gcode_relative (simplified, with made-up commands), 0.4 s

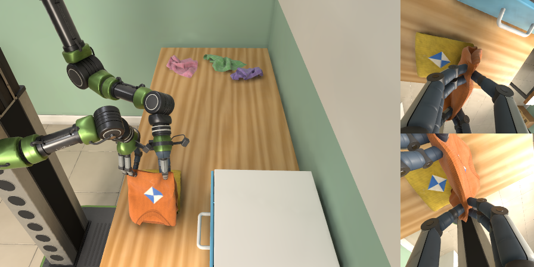R 349 -112 983, 0 -17 -99, -34 -93 16, 3, tips 0 -12 146, 12 8 148, -12 7 147. L 457 -116 977, 0 -17 -99, 18 -97 16, 2, tips 0 13 146, 12 -6 147, -12 -7 146. Base. Camera 608 -779 1765, -3 74 -67, 100 3 -1

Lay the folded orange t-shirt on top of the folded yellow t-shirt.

T1 G91 G1 X0.2 Y27.8 Z-23.2 A-3.6 B0.1 C0.0 S0.0
T2 G91 G1 X-0.6 Y26.9 Z-22.5 A-3.6 B0.0 C0.2 S0.0
